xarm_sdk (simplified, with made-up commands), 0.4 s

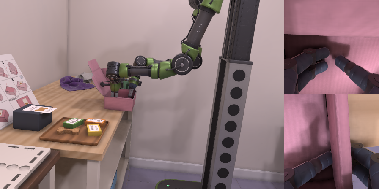R 459 -89 14, 22 -12 -97, 1 -99 12, 3, tips 0 -5 138, 12 15 145, -12 15 145. L 519 57 21, -1 -24 -97, 2 -97 24, 9, tips 0 14 146, 12 -12 146, -12 -12 147. Base. Camera 310 1495 414, 4 -97 -22, -99 -6 8
right.set_servo_cartesian([458.6, -89.5, 13.5, 172.7, -12.5, 2.2])
right.set_gripper_position(19)
right.move_thumb(0.0, -4.9, 138.0)
right.move_index(11.5, 15.4, 145.5)
right.move_middle(-11.5, 14.7, 145.1)
left.set_servo_cartesian([518.8, 57.4, 21.5, 166.4, 1.0, 0.8])
left.set_gripper_position(58)
left.move_thumb(0.0, 13.6, 145.8)
left.move_index(11.5, -11.8, 146.4)
left.move_middle(-11.5, -12.4, 146.6)
base.move(0.0, 0.0, 0.0)

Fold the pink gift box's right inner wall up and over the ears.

right.set_servo_cartesian([458.0, -91.9, 4.6, 176.8, -12.1, 1.6])
right.set_gripper_position(0)
right.move_thumb(0.0, -6.9, 141.0)
right.move_index(11.5, 8.8, 143.5)
right.move_middle(-11.5, 7.7, 143.1)
left.set_servo_cartesian([513.8, 58.1, 6.1, 166.5, 3.0, 0.7])
left.set_gripper_position(189)
left.move_thumb(0.0, 13.3, 145.7)
left.move_index(11.5, -33.8, 152.4)
left.move_middle(-11.5, -29.4, 151.6)
base.move(0.1, 0.0, 0.0)
